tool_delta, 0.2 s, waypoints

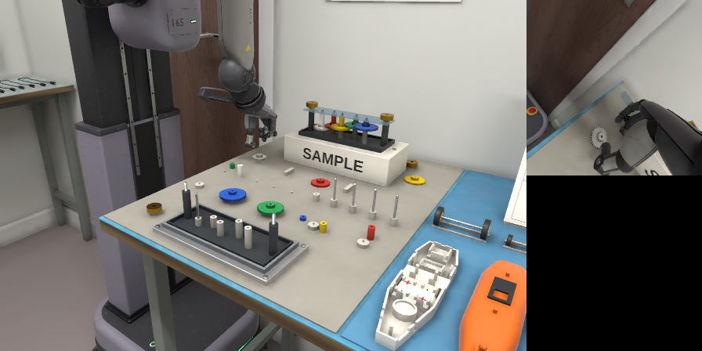R -10 311 882, 0 100 0, 52 0 85, 24, tips 13 14 91, 13 64 91, 5 37 62, -8 34 55. Base. Camera 342, 0 40 92, 100 0 0

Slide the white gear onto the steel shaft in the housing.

R499500508500500500501t500500500i499500500m500500500r500500499 B500500500
